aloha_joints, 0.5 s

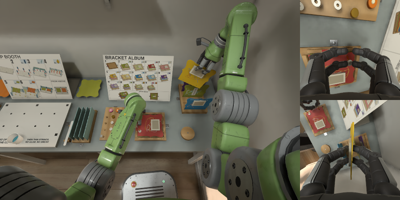R joints 18 16 85 17 81 -156 78, 571 -298 319, 9 20 -98, 92 -39 0, 2, tips 18 -7 146, 18 11 146, -18 9 146, -18 -9 146. L joints -27 -20 54 69 27 -110 -122, 473 40 54, 24 4 -97, 97 -6 24, 8, tips 18 12 131, 18 -12 130, -18 -12 131, -18 12 131. Torso joints 763. Base. Head -5 57. Camera 103 -7 797, 54 -5 -84, -9 -100 0
[-0.468, -0.353, 0.934, 1.198, 0.476, -1.922, -2.127, 0.06, 0.018, 0.012, 0.131, 0.018, -0.012, 0.130, -0.018, -0.012, 0.131, -0.018, 0.012, 0.131, 0.309, 0.274, 1.491, 0.291, 1.408, -2.721, 1.370, 0.01, 0.018, -0.007, 0.146, 0.018, 0.011, 0.146, -0.018, 0.009, 0.146, -0.018, -0.009, 0.146, 0.763, 0.000, 0.000, 0.000, -0.088, 0.994]

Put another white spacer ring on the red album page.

[-0.442, -0.466, 0.883, 1.351, 0.407, -1.690, -2.231, 0.06, 0.018, 0.012, 0.131, 0.018, -0.012, 0.130, -0.018, -0.008, 0.129, -0.018, 0.006, 0.127, 0.309, 0.275, 1.489, 0.292, 1.407, -2.720, 1.369, 0.00, 0.018, 0.017, 0.131, 0.019, -0.018, 0.130, -0.017, -0.025, 0.124, -0.018, 0.016, 0.133, 0.763, 0.000, 0.000, 0.000, -0.088, 0.994]
